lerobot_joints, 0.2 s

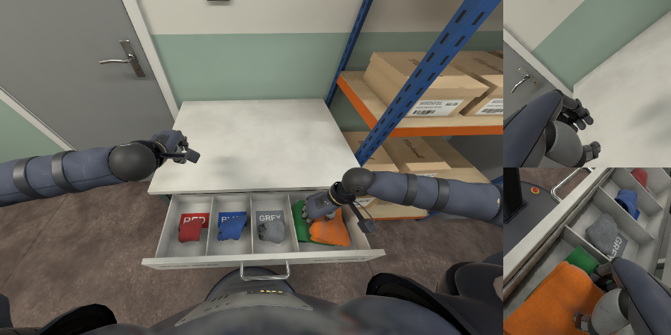R joints 62 74 -92 130 74 -58 -32, 319 -261 738, -2 -34 -94, 5 94 -34, 33, tips 15 23 124, 21 71 125, 4 70 125, -13 71 122, -28 73 109. L joints 85 58 -94 135 28 -76 85, 506 177 915, 31 -1 -95, -95 2 -31, 27, tips 15 -26 124, 21 -67 125, 4 -68 125, -12 -68 122, -28 -69 109. Torso joints 606. Base. Head -5 52. Camera 125 -7 1310, 61 -5 -79, -9 -100 0
{"right_j1.pos": 62.2, "right_j2.pos": 74.3, "right_j3.pos": -92.1, "right_j4.pos": 129.6, "right_j5.pos": 74.3, "right_j6.pos": -58.3, "right_j7.pos": -31.7, "right_grip.pos": 34, "right_thumb_x.pos": 15.1, "right_thumb_y.pos": 22.7, "right_thumb_z.pos": 123.9, "right_index_x.pos": 20.9, "right_index_y.pos": 70.6, "right_index_z.pos": 124.9, "right_middle_x.pos": 3.7, "right_middle_y.pos": 70.4, "right_middle_z.pos": 125.2, "right_ring_x.pos": -12.8, "right_ring_y.pos": 70.8, "right_ring_z.pos": 121.7, "right_little_x.pos": -27.9, "right_little_y.pos": 72.7, "right_little_z.pos": 109.1, "left_j1.pos": 85.4, "left_j2.pos": 58.1, "left_j3.pos": -93.6, "left_j4.pos": 135.4, "left_j5.pos": 27.9, "left_j6.pos": -76.4, "left_j7.pos": 85.0, "left_grip.pos": 28, "left_thumb_x.pos": 15.1, "left_thumb_y.pos": -26.0, "left_thumb_z.pos": 124.2, "left_index_x.pos": 20.7, "left_index_y.pos": -67.5, "left_index_z.pos": 125.0, "left_middle_x.pos": 3.8, "left_middle_y.pos": -67.6, "left_middle_z.pos": 124.9, "left_ring_x.pos": -12.2, "left_ring_y.pos": -67.8, "left_ring_z.pos": 121.8, "left_little_x.pos": -27.5, "left_little_y.pos": -69.5, "left_little_z.pos": 109.4, "t1.pos": 605.9, "forward.pos": 0.0, "left.pos": 0.0, "turn_left.pos": 0.0, "pan.pos": -5.0, "tilt.pos": 52.0}

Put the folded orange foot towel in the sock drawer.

{"right_j1.pos": 62.9, "right_j2.pos": 74.7, "right_j3.pos": -91.5, "right_j4.pos": 130.3, "right_j5.pos": 75.2, "right_j6.pos": -59.3, "right_j7.pos": -31.7, "right_grip.pos": 34, "right_thumb_x.pos": 15.0, "right_thumb_y.pos": 22.8, "right_thumb_z.pos": 123.9, "right_index_x.pos": 20.9, "right_index_y.pos": 70.3, "right_index_z.pos": 124.8, "right_middle_x.pos": 3.5, "right_middle_y.pos": 70.3, "right_middle_z.pos": 125.2, "right_ring_x.pos": -13.0, "right_ring_y.pos": 70.9, "right_ring_z.pos": 121.2, "right_little_x.pos": -27.5, "right_little_y.pos": 72.4, "right_little_z.pos": 109.4, "left_j1.pos": 85.4, "left_j2.pos": 58.1, "left_j3.pos": -93.6, "left_j4.pos": 135.4, "left_j5.pos": 27.9, "left_j6.pos": -76.4, "left_j7.pos": 85.0, "left_grip.pos": 27, "left_thumb_x.pos": 15.2, "left_thumb_y.pos": -25.8, "left_thumb_z.pos": 124.1, "left_index_x.pos": 20.8, "left_index_y.pos": -68.0, "left_index_z.pos": 124.8, "left_middle_x.pos": 4.3, "left_middle_y.pos": -68.0, "left_middle_z.pos": 124.8, "left_ring_x.pos": -12.3, "left_ring_y.pos": -67.3, "left_ring_z.pos": 121.6, "left_little_x.pos": -27.6, "left_little_y.pos": -69.5, "left_little_z.pos": 109.4, "t1.pos": 605.9, "forward.pos": 0.0, "left.pos": 0.0, "turn_left.pos": 0.0, "pan.pos": -4.9, "tilt.pos": 52.0}
